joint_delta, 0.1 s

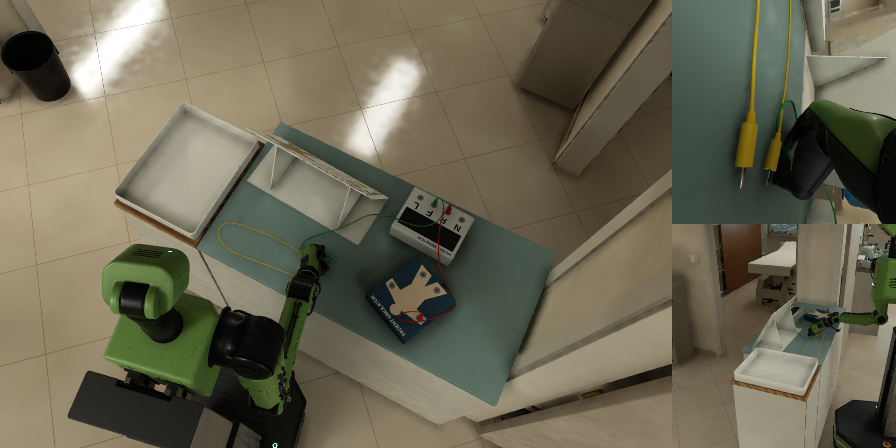R joints -13 3 104 -36 -54, 466 -207 831, 45 -51 -73, 76 65 1, 2, tips 17 34 105, 19 58 106, 7 44 72, -10 40 63. Torso joints 800. Base. Camera -119 -345 2526, 38 7 -92, 27 -96 3

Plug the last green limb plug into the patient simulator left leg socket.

R500504500499498498t501506498i501494497m500500497r500500498 B500500500
